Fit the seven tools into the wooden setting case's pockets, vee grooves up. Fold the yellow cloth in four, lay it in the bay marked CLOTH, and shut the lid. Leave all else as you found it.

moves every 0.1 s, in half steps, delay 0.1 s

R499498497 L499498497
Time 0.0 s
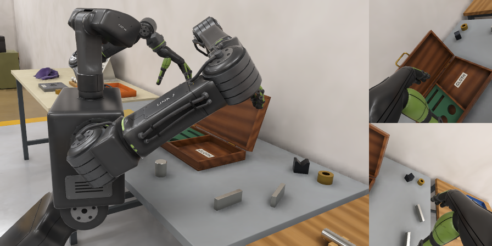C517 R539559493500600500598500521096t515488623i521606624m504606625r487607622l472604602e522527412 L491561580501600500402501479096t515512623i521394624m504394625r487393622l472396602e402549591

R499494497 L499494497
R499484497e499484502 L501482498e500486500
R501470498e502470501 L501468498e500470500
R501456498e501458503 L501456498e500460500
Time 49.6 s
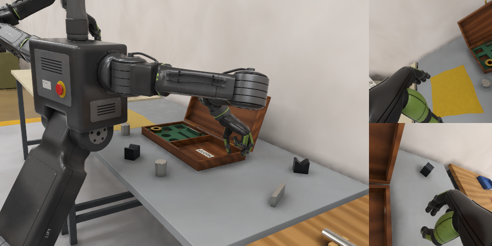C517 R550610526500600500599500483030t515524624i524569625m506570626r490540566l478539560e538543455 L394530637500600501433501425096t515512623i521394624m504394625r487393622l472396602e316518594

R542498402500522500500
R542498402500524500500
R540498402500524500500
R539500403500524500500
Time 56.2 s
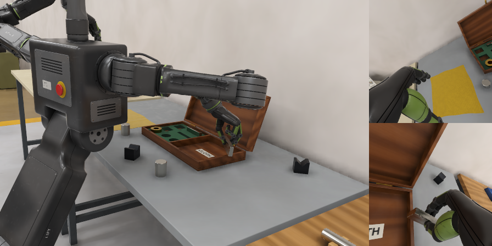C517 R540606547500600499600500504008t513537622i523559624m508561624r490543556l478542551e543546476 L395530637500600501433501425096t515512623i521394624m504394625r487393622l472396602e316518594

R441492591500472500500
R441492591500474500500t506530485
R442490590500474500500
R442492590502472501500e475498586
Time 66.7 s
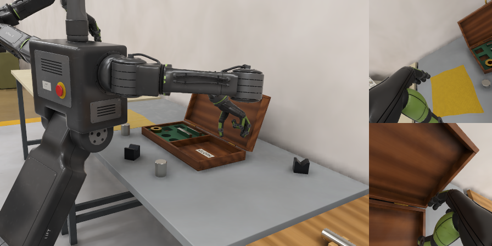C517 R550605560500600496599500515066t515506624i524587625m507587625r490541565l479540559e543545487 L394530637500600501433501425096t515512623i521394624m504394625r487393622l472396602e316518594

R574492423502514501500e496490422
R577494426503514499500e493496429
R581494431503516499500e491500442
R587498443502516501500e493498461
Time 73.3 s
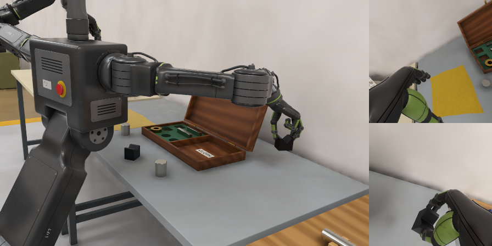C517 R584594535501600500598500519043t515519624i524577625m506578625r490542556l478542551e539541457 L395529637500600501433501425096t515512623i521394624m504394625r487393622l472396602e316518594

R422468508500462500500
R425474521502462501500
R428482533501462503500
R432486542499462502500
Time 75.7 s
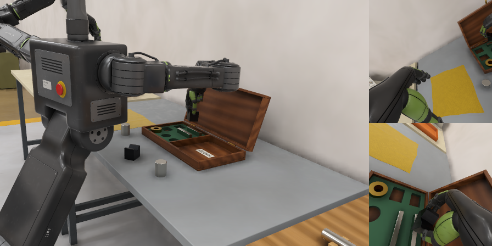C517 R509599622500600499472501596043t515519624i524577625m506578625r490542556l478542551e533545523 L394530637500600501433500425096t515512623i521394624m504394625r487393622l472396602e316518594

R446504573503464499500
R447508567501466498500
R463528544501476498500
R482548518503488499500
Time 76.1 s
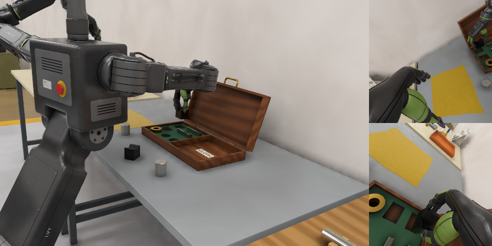C517 R497603639500600500447500585043t514519624i524577625m506578625r490542556l478542551e513552544 L394530637500600501433501425096t515512623i521394624m504394625r487393622l472396602e316518594

R499546502503496499500
R504528497
R504510497
hold
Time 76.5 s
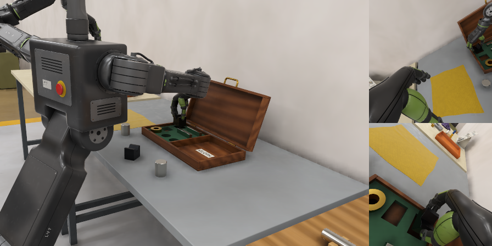C517 R497611640501600500446500584043t514519624i524577625m506578625r490542556l478542551e511556546 L395530637500600501433500425096t515512623i521394624m504394625r487393622l472396602e316518594

hold
hold
hold
hold
R501492494
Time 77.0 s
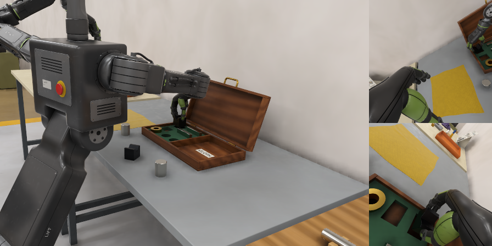C517 R497612640501600501446500584043t514519624i524577625m506578625r490542556l478542551e510556546 L394530637500600501433501425096t515512623i521394624m504394625r487393622l472396602e316518594

R501492494
hold
hold
R502494492502502496500
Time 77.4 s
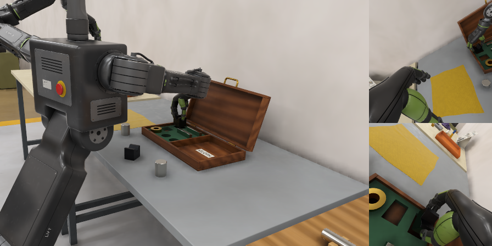C517 R497611639501600501446500584043t514519624i524577625m506578625r490542556l478542551e511556545 L394530637500600501433501425096t515512623i521394624m504394625r487393622l472396602e316518594

R502496487503502495500
R500496487504504496500
R499496488
R500494491
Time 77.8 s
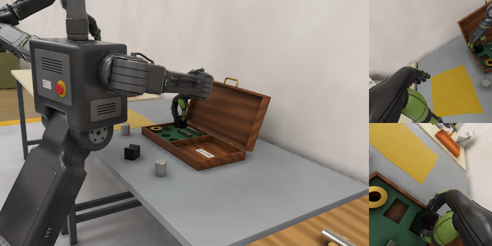C517 R497612638504600502447500585043t514519624i524577625m506578625r490542556l478542551e514556543 L394530637500600501433501425096t515512623i521394624m504394625r487393622l472396602e316518594

R498494495501500498500t506542484i497476494
R499496497
R499496497
R500500496
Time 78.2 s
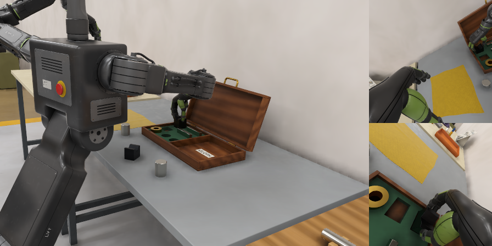C517 R498612637505600503448500585043t516519624i523577625m506577625r490542556l478542551e515557542 L394530637500600501433501425096t515512623i521394624m504394625r487393622l472396602e316518594

R500502496
R500502496e496500503
R500502496e496498503
R500502496t503542484e496500503
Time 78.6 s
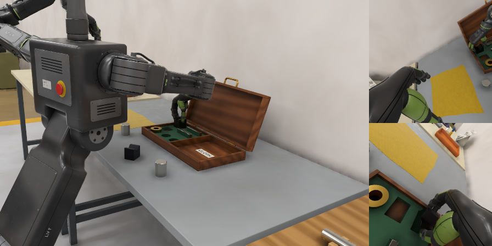C517 R497613638505600503448500585043t516519624i523577625m506577625r490542556l478542551e515557542 L394530637500600501433501425096t515512623i521394624m504394625r487393622l472396602e316518594

Re496502503
hold
hold
hold
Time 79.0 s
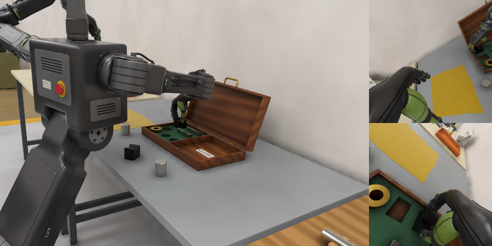C517 R497614637504600503448500585043t515519624i523577625m506577625r490542556l478542551e514557542 L394530637500600501433500425096t515512623i521394624m504394625r487393622l472396602e316518594

R499492497498500499500
hold
hold
hold
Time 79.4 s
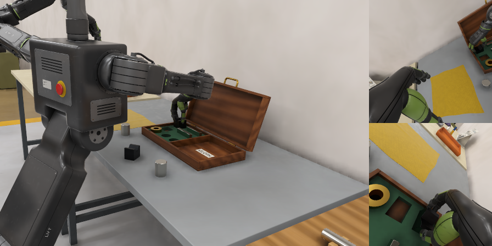C517 R497614638505600502448501585043t515519624i523577625m506577625r490542556l478542551e514557543 L394530637500600501433501425096t515512623i521394624m504394625r487393622l472396602e316518594

R500498496
R500502496
R500506496
R500508496t502533490i498482496m500483495
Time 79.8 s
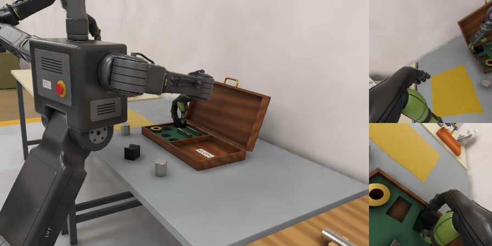C517 R497616638505600502448501585043t515519624i523577625m506577625r490542556l478542551e514558543 L394530637500600501433501425096t515512623i521394624m504394625r487393622l472396602e316518594

R500504496t500512498i499494499m500494499
Rt500499500i500501500m500501500
Rt500497500i500503500m500503500
Rt500496500i500505500m500505500
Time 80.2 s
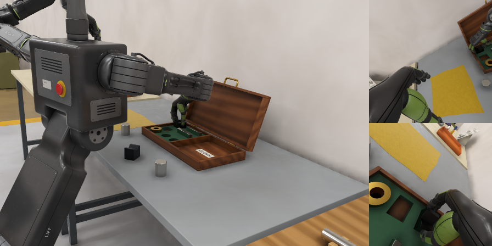C517 R497617637505600502448501585047t515517624i523579625m506579626r490542556l478542551e513558543 L394530637500600501433501425096t515512623i521394624m504394625r487393622l472396602e316518594

Rt500489500i500510500m500510500r500500503l500499501
Rt500491500i501507500m500507500r500499504l501498505
Rt500496500i501501500m500501500r500498507l500499504
Rr500500504l500499503
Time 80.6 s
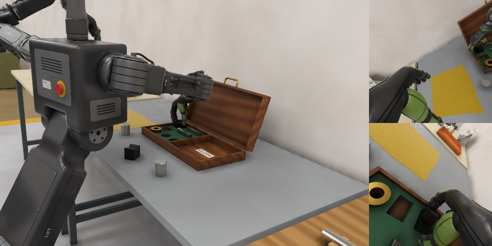C517 R497616637505600502448501585065t515507624i523587625m506588626r490542559l478540554e513558543 L394530637500600501433501425096t515512623i521394624m504394625r487393622l472396602e316518594

Ri500497500r500501503l500500502
Rr500500502
Rt500501500r500500502l501500502
hold
Rr500500501l500500502
Rr500499501l500500502
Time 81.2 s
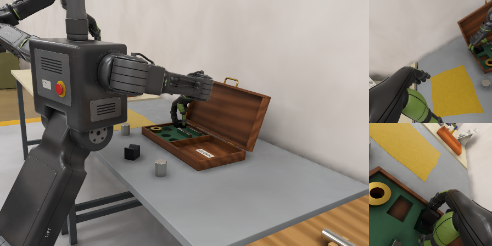C517 R497617637505600502448501585060t515509624i524584625m506585626r490541565l478540558e513558543 L394530637500600501433501425096t515512623i521394624m504394625r487393622l472396602e316518594

hold
Rr500499501
hold
hold
R499498497
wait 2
R501498498
hold
R499498497
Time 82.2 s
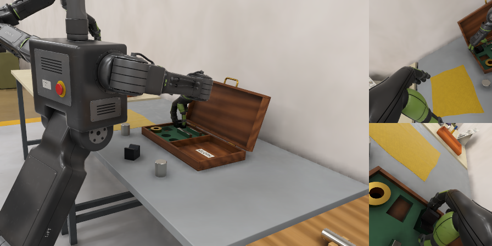C517 R497617638505600502448501585060t515509624i524584625m506585626r490540566l478540559e513558543 L394530637500600501433501425096t515512623i521394624m504394625r487393622l472396602e316518594

R499486497
R499466497
R497450492500496500500t500497500i500503500m500503500
R490446479500486500500
